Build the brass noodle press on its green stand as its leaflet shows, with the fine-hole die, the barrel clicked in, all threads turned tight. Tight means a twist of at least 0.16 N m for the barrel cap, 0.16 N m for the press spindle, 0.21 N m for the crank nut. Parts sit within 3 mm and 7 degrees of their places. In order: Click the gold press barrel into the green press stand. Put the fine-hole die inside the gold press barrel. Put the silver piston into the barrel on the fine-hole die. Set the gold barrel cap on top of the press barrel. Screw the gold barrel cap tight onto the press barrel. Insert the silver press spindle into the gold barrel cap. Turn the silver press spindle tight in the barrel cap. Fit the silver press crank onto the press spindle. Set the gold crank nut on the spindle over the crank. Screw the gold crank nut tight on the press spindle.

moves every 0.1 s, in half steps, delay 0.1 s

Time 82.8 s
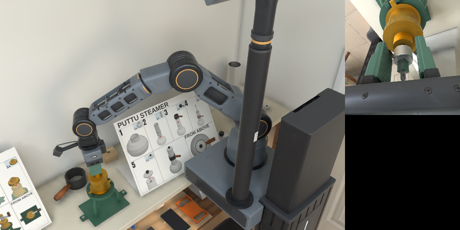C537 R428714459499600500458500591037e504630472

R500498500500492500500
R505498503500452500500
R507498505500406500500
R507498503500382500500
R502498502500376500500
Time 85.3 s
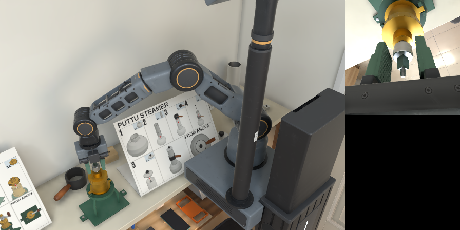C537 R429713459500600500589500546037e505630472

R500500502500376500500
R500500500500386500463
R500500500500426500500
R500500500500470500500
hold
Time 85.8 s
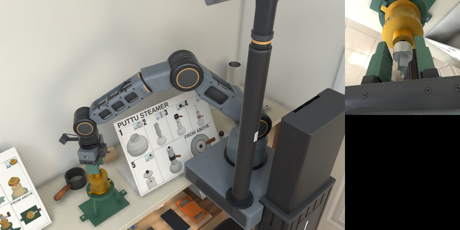C537 R429713459500600500510500600026e505630472

hold
hold
R500500500500510500500
R500500500500550500500
R500502500500594500500
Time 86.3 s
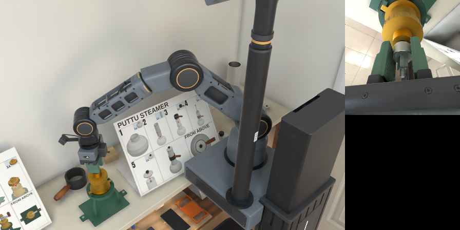C537 R429713459500600500523500597025e505630472

R500502500500618500500
R500502500500622500500
R500502500502622500500
R500502500502622500500
R500502500502624500500
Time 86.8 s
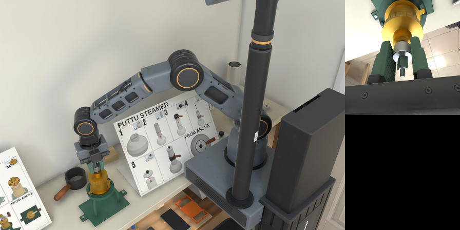C537 R429713459500600500593500536025e505630472

R500502498500624498500
R500502498500622498500
R500502498500624498500
R500502498500624498500
R500502498500624498500
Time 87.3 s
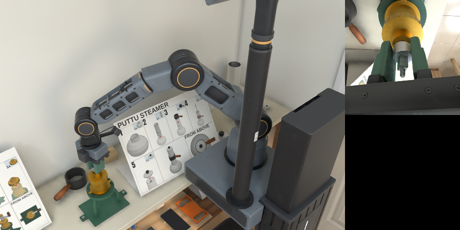C537 R429714459499600500574500432025e505629472

R498502498500622498500
R498502500500624498500
R498502500500624498500
R498502500500624498500
R498502500500622498500
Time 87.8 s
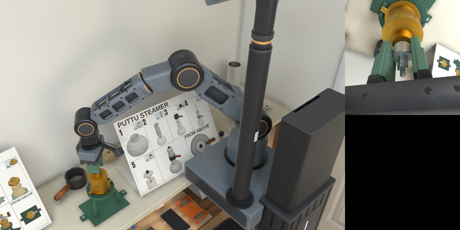C537 R429714459500600500462500408025e505630472

R498502500500622500500
R498502500500624500500
R498502500500624500500
R498502500500624500500
R498502500500622498500
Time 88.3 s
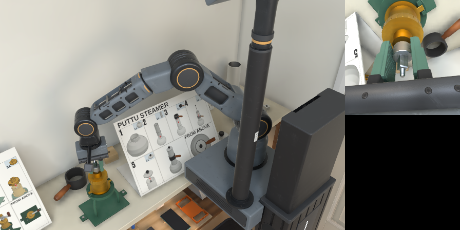C537 R429714459500600500402500482025e505630472

R500502500500622498500
R500502500500624498500
R500502502502624498500
R500502502502616498500
R500502502500574498500
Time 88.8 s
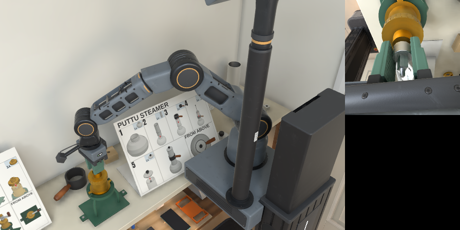C537 R429714459499600500439500579025e505630472

R500500500500530498500
hold
hold
R500500500500498500512
hold
hold
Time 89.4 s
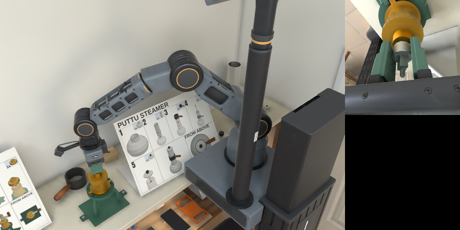C537 R429714459500600500458500591025e505630472

hold
hold
hold
R500500500500492500500
R500500500500452500500
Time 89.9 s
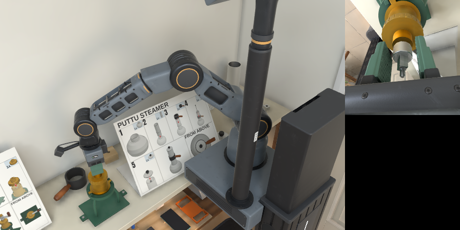C537 R429714459500600500458500591037e505630472

R502500502498406500500
R502500502498382500500
R500498500500378500500
R500498500500376500500
R500500500498376500500
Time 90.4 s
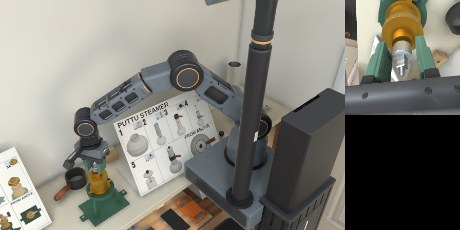C537 R429714459500600500401500514037e505630472

R500500502498378500500
R500500500500378502500
R500500500500378502500
R500500500500376500500
R500500500500376500500
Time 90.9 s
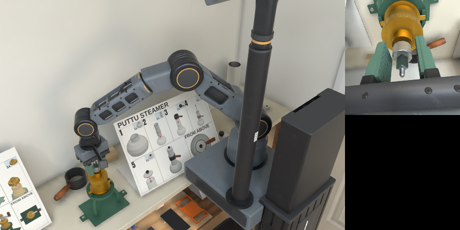C537 R429714459500600500443500418037e505630472

R500500500498376500500
R502500500498376500500
R500500502500378500500
R500500500500378500500
R500500500500376500500
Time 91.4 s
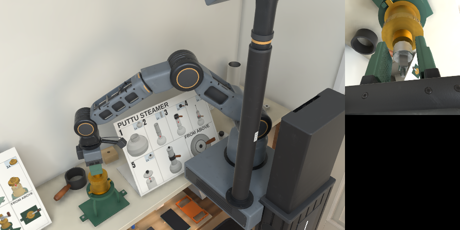C537 R429714459500600500548500412037e505630472

R500500500498376500500
R500500500498378502500
R500500500500378502500
R500498500500376502500
R500498500500376500500
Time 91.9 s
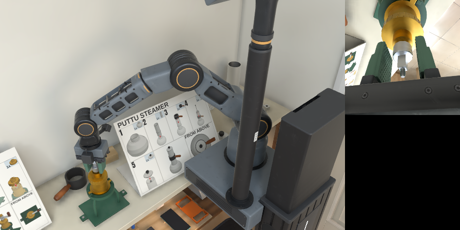C537 R429714459500600500600500504037e505630472

R500500500500376500500
R500500500500378500500
R500500500498378500500
R500500502498378500500
R500500502498386500463
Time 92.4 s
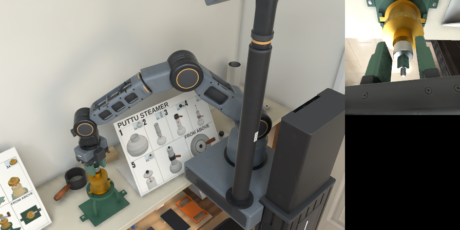C537 R429714459500600500551500586037e505630472

R500500500500426502500
R500500500500470502500
hold
hold
hold
